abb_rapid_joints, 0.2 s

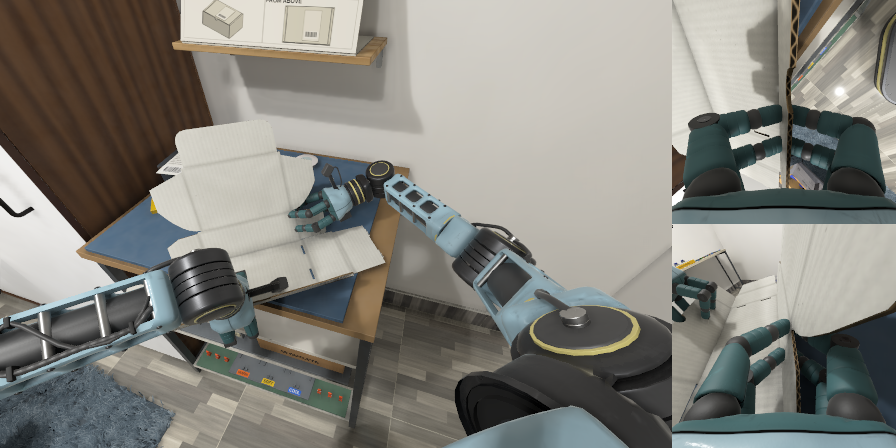R joints 41 43 -31 61 124 -78 18, 576 -232 63, 21 94 -29, 93 -28 -25, 0, tips 19 1 128, 19 13 130, -19 8 129, -19 -4 130. L joints 85 15 -95 107 59 -81 82, 446 -45 33, 40 -9 -91, -89 20 -41, 0, tips 19 6 107, 19 -6 107, -19 -6 107, -19 6 107. Torso joints 600. Base. Head -33 43. Camera 122 -46 506, 61 -40 -68, -54 -84 0
T_ROB_R: MoveAbsJ [41.1,43.3,-31.0,60.9,124.5,-78.4,18.3], vmax, fine, tool0;
T_ROB_R: g_MoveTo 0.0;
T_ROB_R: Set_thumb [18.9,0.7,128.1];
T_ROB_R: Set_index [18.6,12.7,129.9];
T_ROB_R: Set_middle [-18.6,8.2,129.3];
T_ROB_R: Set_ring [-18.6,-4.2,129.5];
T_ROB_L: MoveAbsJ [85.2,15.1,-95.1,107.0,59.5,-81.2,82.4], vmax, fine, tool0;
T_ROB_L: g_MoveTo 0.0;
T_ROB_L: Set_thumb [18.6,5.9,107.1];
T_ROB_L: Set_index [18.6,-6.5,107.0];
T_ROB_L: Set_middle [-18.6,-6.5,106.9];
T_ROB_L: Set_ring [-18.6,5.8,107.3];
Set_torso [600.5];
Set_base [0.0,0.0,0.0];
Set_head [-32.9,43.1];

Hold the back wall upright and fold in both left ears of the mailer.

T_ROB_R: MoveAbsJ [39.0,44.7,-30.3,64.7,123.0,-76.5,14.9], vmax, fine, tool0;
T_ROB_R: Set_thumb [18.6,22.6,111.8];
T_ROB_R: Set_index [18.6,-25.8,101.6];
T_ROB_R: Set_middle [-18.6,-26.3,102.4];
T_ROB_R: Set_ring [-18.6,31.1,99.3];
T_ROB_L: MoveAbsJ [85.2,15.0,-95.1,106.8,59.7,-81.1,82.1], vmax, fine, tool0;
T_ROB_L: Set_thumb [18.6,-5.2,98.0];
T_ROB_L: Set_index [18.6,10.3,90.5];
T_ROB_L: Set_middle [-18.6,10.5,91.5];
T_ROB_L: Set_ring [-18.6,-11.1,89.3];
Set_base [-0.1,-0.1,0.0];
